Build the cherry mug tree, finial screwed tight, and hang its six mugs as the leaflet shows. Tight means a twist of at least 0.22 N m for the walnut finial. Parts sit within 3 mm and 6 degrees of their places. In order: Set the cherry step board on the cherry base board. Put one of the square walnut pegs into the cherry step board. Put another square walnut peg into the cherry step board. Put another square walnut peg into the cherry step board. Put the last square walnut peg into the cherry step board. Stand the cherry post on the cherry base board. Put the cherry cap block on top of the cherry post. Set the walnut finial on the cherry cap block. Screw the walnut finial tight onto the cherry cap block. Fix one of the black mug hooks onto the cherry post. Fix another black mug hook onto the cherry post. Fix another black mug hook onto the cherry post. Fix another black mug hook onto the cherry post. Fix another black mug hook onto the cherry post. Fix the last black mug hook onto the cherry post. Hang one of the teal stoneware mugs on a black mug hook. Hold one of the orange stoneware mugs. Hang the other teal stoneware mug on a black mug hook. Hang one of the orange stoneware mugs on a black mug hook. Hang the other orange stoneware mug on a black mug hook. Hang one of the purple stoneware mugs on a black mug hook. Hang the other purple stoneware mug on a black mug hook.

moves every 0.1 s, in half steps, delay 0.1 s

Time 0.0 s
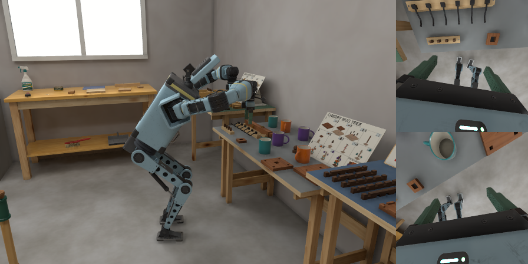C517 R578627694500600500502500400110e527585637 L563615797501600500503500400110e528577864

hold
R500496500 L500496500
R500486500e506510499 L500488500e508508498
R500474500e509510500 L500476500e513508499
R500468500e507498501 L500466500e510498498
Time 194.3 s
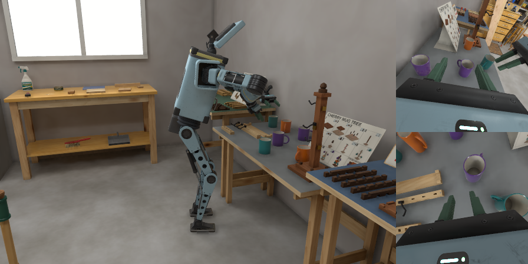C517 R609641751553583517530500405035e589571672 L642621784529531409405500470066e572599888

R466530611e552556624
R466532611501500497500e536558624
R466532611501500497500e523558624
R466530611501500497500e510552624
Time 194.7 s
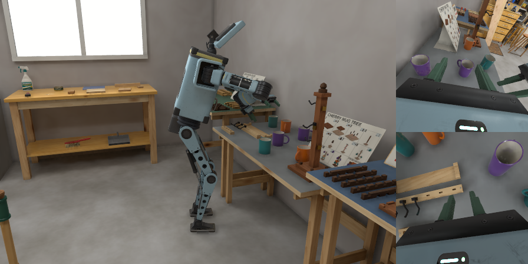C517 R601648776555582517530500405035e597583700 L642621784529531409405500470066e572599888

R466534611501500497500e497550621
R466532611503498496500e487546619
R466532611501498497500e479542614
R468532610501500497500e469538612
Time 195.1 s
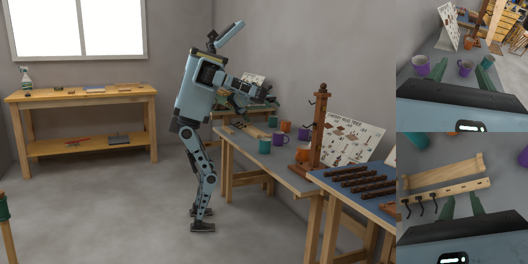C517 R593655801557580518530500405035e595594727 L642621784529531409405500470066e572599888

R473532601e465530598
R481536586501498497500e462526580
R500538557e472520549
R518540529502500499500e483514521
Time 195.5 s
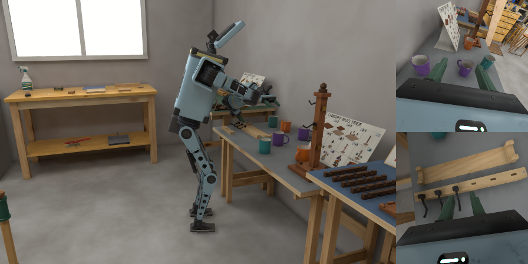C517 R588662822558579518530500405035e587599745 L642621784529531409405501470066e572599888

R518528509
R509510500
hold
hold
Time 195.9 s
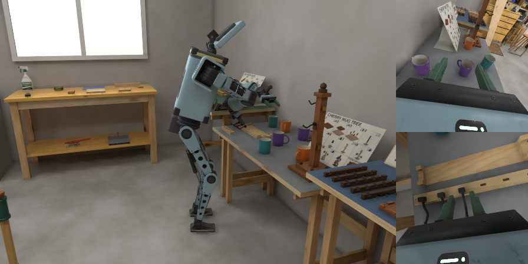C517 R591667824558579518530500405035e587601745 L642621784529531409405500470066e572599888

hold
hold
hold
R511516504
R521532508499500498500
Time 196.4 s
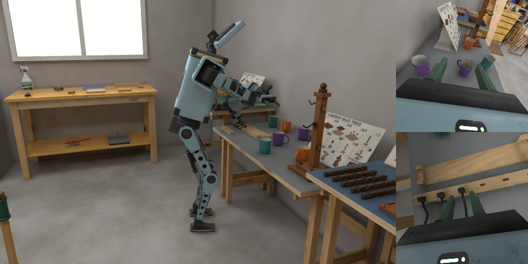C517 R592668825558579519530500405035e586601745 L642621784529531409405500470066e572599888

R519530509
R513518505
R505508502
hold
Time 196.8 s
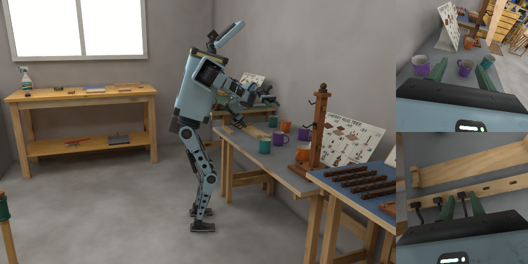C517 R595673826559579518530500405035e585603746 L642621784529531409405500470066e572599888

hold
R500500500500498500465
hold
hold
hold
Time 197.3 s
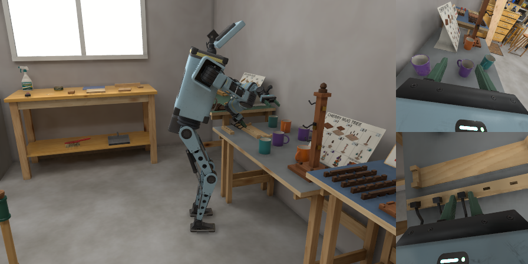C517 R595673826559579519531500405018e585603746 L642621784529531409405500470066e572599888

hold
hold
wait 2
R500484500
R500466500e513482500
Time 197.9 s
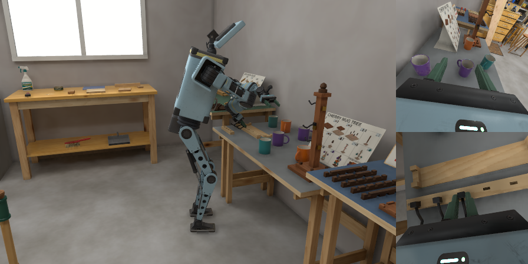C517 R595672826559579519531500405017e585602746 L642621784529531409405500470066e572599888

R500448500e518472500
R500438500e519470498
R502458499
hold
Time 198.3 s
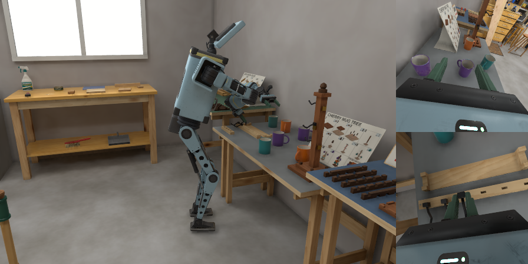C517 R595661826559579519531500405017e589597745 L642621784529531409405500470066e572599888

R500500500
hold
hold
B501498500
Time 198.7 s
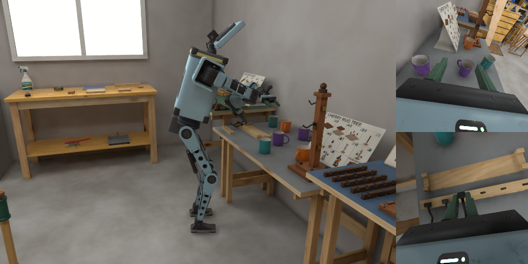C517 R595661826559579519531500405017e589597745 L642621784529531409405500470066e572599888

B502494500
B503489500
B504485500
B505482500
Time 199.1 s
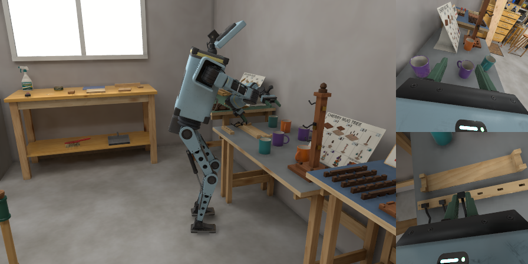C517 R597661822559579519531499405017e590597741 L644621780529531409405500470066e574599884

B505478500
B506475500
B508472500
B509469500
